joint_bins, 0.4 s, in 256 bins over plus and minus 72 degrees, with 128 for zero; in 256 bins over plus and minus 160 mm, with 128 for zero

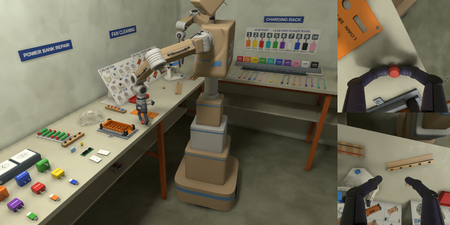R joints 114 43 -115 128 -73 8 83, 310 -279 1047, 0 0 -100, 1 100 0, 52, tips 0 -35 146, 0 34 147. L joints 82 53 -123 85 -50 -2 85, 355 436 852, 0 0 -100, -79 61 0, 19, tips 0 19 129, 0 -17 130. Torso joints 615. Base. Camera -251 1601 1587, 31 -84 -46, -94 -33 -4

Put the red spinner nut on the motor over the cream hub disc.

128 128 128 128 128 128 128 105 128 128 128 128 128 128 135 132 130 135 121 128 130 9 128 128 128 128 128 128 128 128 128 128
